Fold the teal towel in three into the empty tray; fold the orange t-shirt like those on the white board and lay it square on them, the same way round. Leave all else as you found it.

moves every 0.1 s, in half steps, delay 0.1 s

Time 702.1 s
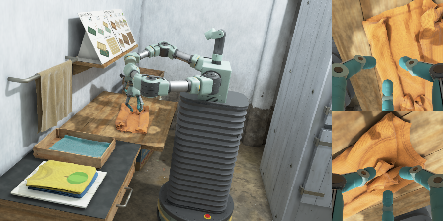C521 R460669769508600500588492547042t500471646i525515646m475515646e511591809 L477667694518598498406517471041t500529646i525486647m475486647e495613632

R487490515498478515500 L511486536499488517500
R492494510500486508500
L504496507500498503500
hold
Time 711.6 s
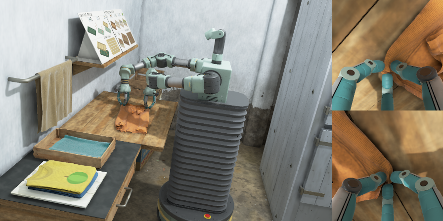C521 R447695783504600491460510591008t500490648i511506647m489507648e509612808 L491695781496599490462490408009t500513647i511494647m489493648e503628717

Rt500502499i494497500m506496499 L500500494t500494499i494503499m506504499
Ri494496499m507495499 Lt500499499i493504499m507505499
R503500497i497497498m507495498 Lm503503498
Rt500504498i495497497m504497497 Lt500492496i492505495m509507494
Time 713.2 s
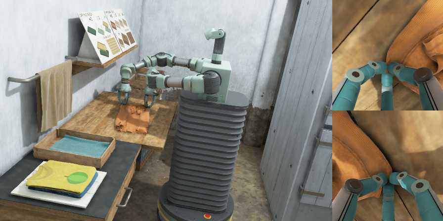C521 R447692781500600492460507591002t500492647i508506648m493506647e510608811 L491693779492599492463489408003t500509647i508495647m492494648e500626714

R506462486504500516500 L508464488504500516500
R505460485504500516500 L508462485504500516500
R505460485505500514500 L506460483505500517500
R505458482506502513500 L507458480505500514500
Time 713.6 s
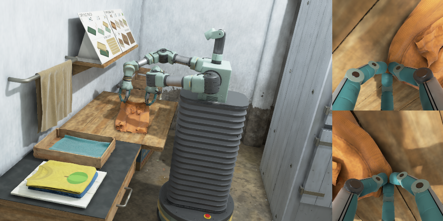C521 R448687780492600494459502591001t500492647i508506648m493506647e511604814 L491687778483598494464488408003t500509647i508495647m492494648e498623711

R505458479506502513500 L507456478506502513500
R505454476508502512500 L507456478508502512500
R507454475508502512500 L508456476508502512500
R508456473508502512500 L508456473507502510500
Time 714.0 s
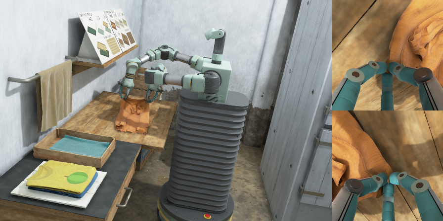C521 R448680777484599498460495592001t500492647i508506648m493506647e513597815 L492680774475597498464489407003t500509647i508495647m492494648e495618706

R507458472508502512500 L507456472507502510500
R508460471508502509500 L507458472508502509500
R507460469510502508500 L507462472508502509500
R507462469510502508500 L508464471510502508500
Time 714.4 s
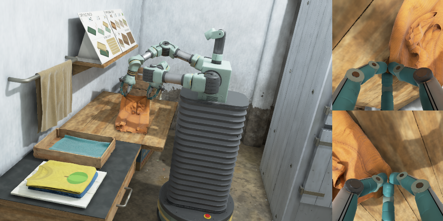C521 R449672772477597504462487592001t500492647i508506648m493506647e513589812 L493672770468595504463491407002t500509647i508495647m492494648e492613699

R507466469510502505500 L508466471510504508500
R507468472508502503500 L508468471508504506500
R507472472508502503500 L508470471507502505500
R508474473508502503500 L508474473507502505500
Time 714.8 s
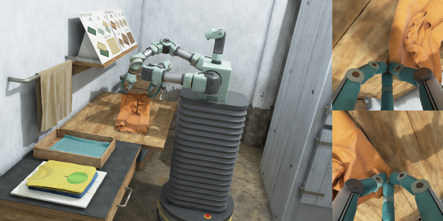C521 R450666767474596510464481591001t500492647i508506648m493506647e512584807 L493666765464593510461495408002t500509647i508495647m492494648e490610693

R507476475508502503500 L507478475507502505500
R507480478506502503500 L507480478506502503500
R505484482504502502500 L505484482504502502500
R505490490 L505488490
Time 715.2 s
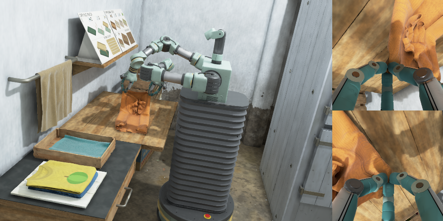C521 R450662763472595514465476591001t500492647i508506648m493506647e512581802 L494662761462591514461498408002t500509647i508495647m492494648e489608688

R503494494 L503494494501500501500
R501496499501500501500
hold
hold
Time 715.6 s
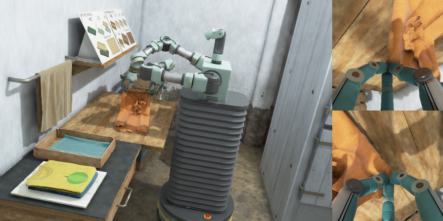C521 R451661762473595515466475591001t500492647i508506648m493506647e512580801 L494662760461591515460498408002t500509647i508495647m492494648e489608687

hold
hold
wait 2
B500506500
B499518500
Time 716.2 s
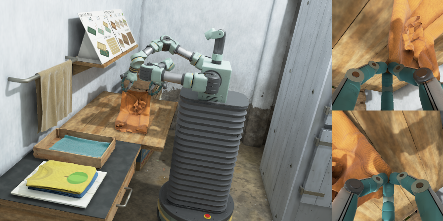C521 R450661762472595515466475591001t500492647i508506648m493506647e512580800 L494662760461591515461498408002t500509647i508495647m492494648e489608687

B498531500
L501496486503500500500 B497543500
B496553500
B496561500
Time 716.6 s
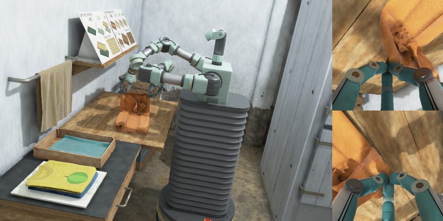C521 R449661745472595515466475591001t500492647i508506648m493506647e510580783 L493662743461591515461498408002t500509647i508495647m492494648e487608669

B496565500
B496566500
B496565500
B496562500
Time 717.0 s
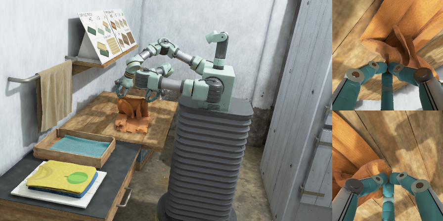C521 R447661718472595516466475591001t500492647i508506648m493506647e508580757 L491662716461591515460499408002t500509647i508495647m492494648e485608643

B496557500
B496548500
B497537500
B499525500
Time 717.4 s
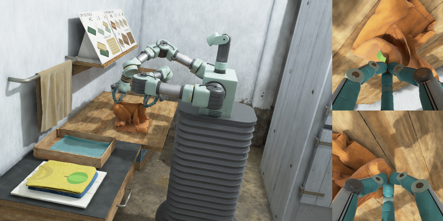C521 R445661698472595516466475591001t500492647i508506648m493506647e507580740 L489662696461591516460499408002t500509647i508495647m492494648e484608626

B500512500
hold
hold
hold
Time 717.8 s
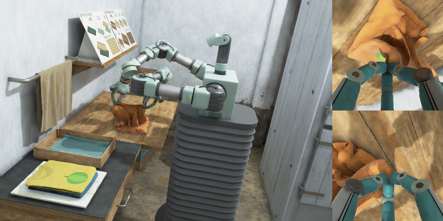C521 R445662695472595515466475591001t500492647i508506648m493506647e506580734 L489662693461591515460498408002t500509647i508495647m492494648e484608620

hold
hold
hold
hold
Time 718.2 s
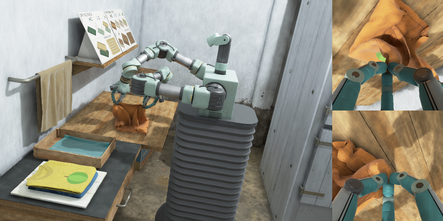C521 R445661694472595516466475591001t500492647i508506648m493506647e506580734 L489662692461591515460499408002t500509647i508495647m492494648e483608620

hold
hold
R503498494503500500500 L503498497503500500500
R503500489504502499500 L503500492504502499500
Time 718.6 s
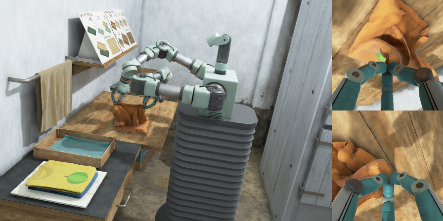C521 R445662694472595516466475591001t500492647i508506648m493506647e506580733 L489662692461591515460499408002t500509647i508495647m492494648e483608620

R505502482507502499500 L503502489507502499500
R505504482509504498500 L505504487509504498500
R505506479511504498500 L505506487511504498500
R505508479511504498500 L506508486511504498500
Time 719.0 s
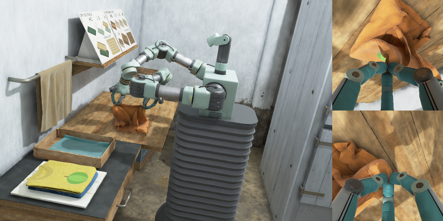C521 R445662692474594521467471590001t500492647i508506648m493506647e505580728 L489663691463590521459504409002t500509647i508495647m492494648e483612615

R505510476513504496500 L506510486513504496500
R507512475513504496500 L506512483513504496500
R507514475514504495500 L505512485514504495500
R505516476516504496500 L505514482514504495500
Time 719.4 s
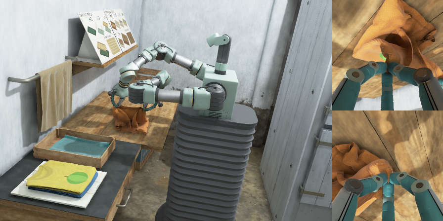C521 R446665687477593529468465588001t500492647i508506648m493506647e503581719 L490665688466589529456512411002t500509647i508495647m492494648e482618608

R505516476516504496500 L505516482516506496500
R505516476516504496500 L505518482516506496500
R507518478514504495500 L505520482516506496500
R507522478516504494500e491538443 L507522480516504494500
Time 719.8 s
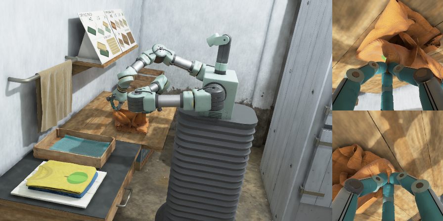C521 R447668683481590539470457585001t500492647i508506648m493506647e501584708 L491669686469587539454522414002t500509647i508495647m492494648e483626599

R505524479516504494500e491546446 L507524480516504494500
R505526479517504495500e493550444 L505526479516504494500
R505526482517504495500e492556447 L504528480516504494500
R505528482517502495500e496558452 L505528482516504494500
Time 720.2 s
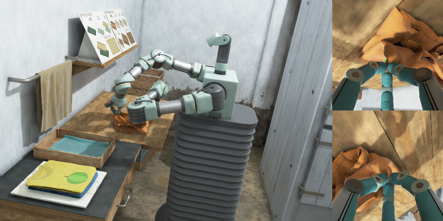C521 R447673680485586548470450581001t500492647i508506648m494506647e500592699 L491674682474584548453532418002t500509647i508495647m492494648e486636588

R504528483514502495500e496560452 L505528485516504494500
R505528485514502495500e501556448 L505528485514504495500
R505526487513502494500e504554448 L505528485513502494500
R505526487513502494500e505560449 L503526486513502494500
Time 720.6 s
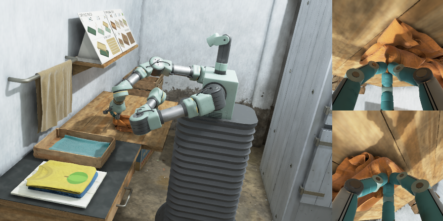C521 R448678677489583555469444577001t500492647i508506648m494506647e500599692 L492678679478580555453541422002t500509647i508495647m492494648e490643581

R502524487510502493500 L502526487510502493500
R503524489510502493500 L502524490510502493500
R503522489509500495500e513560455 L503524492509502495500e519522477
R505520490509500495500e513566464 L502522493509502495500e523526471
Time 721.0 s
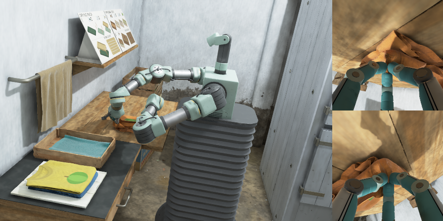C521 R448683675493579561467441574001t500492647i508506648m494506647e501608684 L492683677482577561454548425002t500509647i508495647m492494648e495649574

R502516490507498496500e514576477 L502518493507502496500
R503512497506500497500e511572479 L503514494
R506510503504502499500e510556488 L503508497503500497500
hold
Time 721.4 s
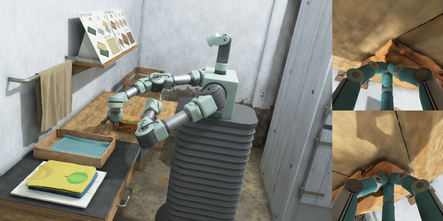C521 R448686673496577564466438571001t500492647i508506648m494506647e503621679 L492687676484575564454552428002t500509647i508495647m492494648e499653569

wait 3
R504496502
L503498503
R504496504 L504498504
hold
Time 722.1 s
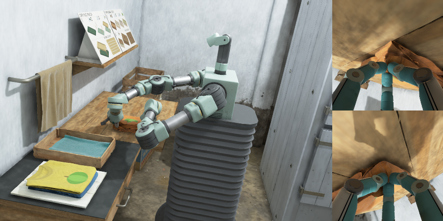C521 R448687673496576565466438571001t500492647i508506648m494506647e503622679 L492687676485575564455553428002t500509647i508495647m492494648e499654569

L504498504
hold
hold
hold
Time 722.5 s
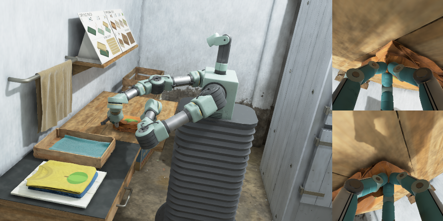C521 R448687673496576565466438571001t500492647i508506648m494506647e503622679 L492687676485575564455553428002t500509647i508495647m492494648e499654570

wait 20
B500501500
B499509500
B497520500
B495529500
B496526500
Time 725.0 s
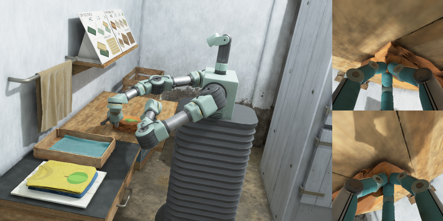C521 R448687670496576564466438571001t500492647i508506648m494506647e503622673 L492687673485575564455552428002t500509647i508495647m492494648e499654563

B498515500
hold
hold
hold
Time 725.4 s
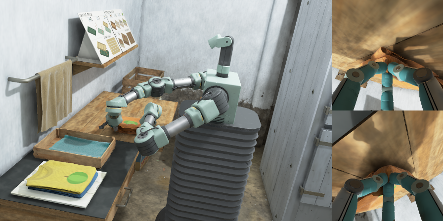C521 R448686661496576565466437570001t500492647i508506648m494506647e503622669 L492687664485574565455553428002t500509647i508495647m492494648e499654559

hold
hold
hold
L503498500
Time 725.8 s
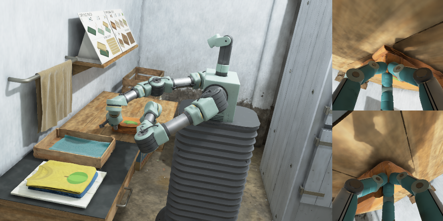C521 R448686663496576565466438571001t500492647i508506648m494506647e503622669 L492687666485575564455553428002t500509647i508495647m492494648e499654559

hold
hold
hold
hold
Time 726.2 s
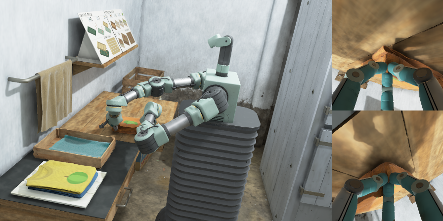C521 R448687663496576565466438571001t500492647i508506648m494506647e503622669 L492687666485575564455553428002t500509647i508495647m492494648e499654559

R506496500499500501500t500527482i467479471m531480472 Li468518471m533520470
R504496502497500500500t500515489i478486481m521486482 L503498500497500500500t500485489i479512482m522514481
R503496503494500500500t500493497i501499494m497500495 L503498500t500507498i502499495m499500495
R504496502t500478500i519510499m480510500 L503496500496500501500t500520500i519489499m482490499
